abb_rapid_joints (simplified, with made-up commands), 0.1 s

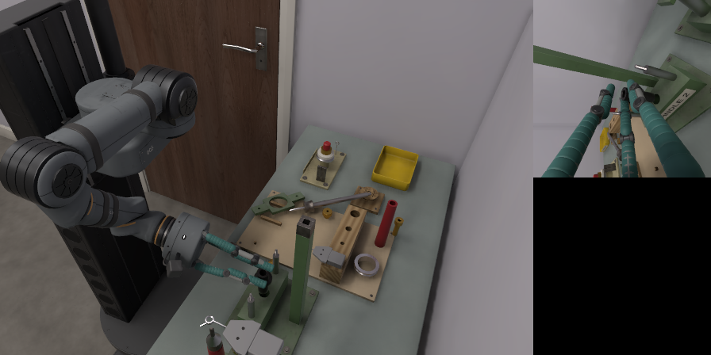R joints 3 91 77 139 68 86 -34, 489 -161 129, 96 8 -27, -5 -88 -47, 29. Torso joints 800. Base. Camera 654 -574 805, -26 68 -68, 93 36 0
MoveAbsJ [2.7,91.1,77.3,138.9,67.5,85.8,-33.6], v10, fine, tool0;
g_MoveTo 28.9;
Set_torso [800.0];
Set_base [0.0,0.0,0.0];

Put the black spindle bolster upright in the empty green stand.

MoveAbsJ [-1.0,94.9,76.3,137.6,66.9,85.8,-31.2], v200, fine, tool0;
g_MoveTo 19.7;
Set_torso [798.0];
Set_base [0.0,-0.1,0.0];
